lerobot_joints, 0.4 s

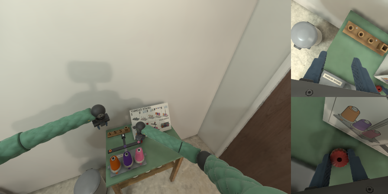R joints 38 18 -64 87 -138 90 -3, 715 21 18, 0 0 -100, 85 -52 0, 31. L joints 50 57 -63 118 -129 93 90, 698 323 267, 23 16 -96, 57 -82 0, 47. Torso joints 866. Camera 154 1 886, 84 -3 -54, -4 -100 0
{"right_j1.pos": 38.4, "right_j2.pos": 18.5, "right_j3.pos": -63.6, "right_j4.pos": 86.6, "right_j5.pos": -138.3, "right_j6.pos": 90.2, "right_j7.pos": -2.6, "right_grip.pos": 28, "left_j1.pos": 50.2, "left_j2.pos": 57.0, "left_j3.pos": -63.2, "left_j4.pos": 118.1, "left_j5.pos": -128.8, "left_j6.pos": 92.6, "left_j7.pos": 89.6, "left_grip.pos": 43, "t1.pos": 865.9}

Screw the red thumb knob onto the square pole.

{"right_j1.pos": 39.9, "right_j2.pos": 19.5, "right_j3.pos": -64.0, "right_j4.pos": 90.9, "right_j5.pos": -136.9, "right_j6.pos": 93.0, "right_j7.pos": -3.6, "right_grip.pos": 23, "left_j1.pos": 50.2, "left_j2.pos": 57.0, "left_j3.pos": -63.2, "left_j4.pos": 118.2, "left_j5.pos": -128.8, "left_j6.pos": 92.6, "left_j7.pos": 89.6, "left_grip.pos": 43, "t1.pos": 865.9}
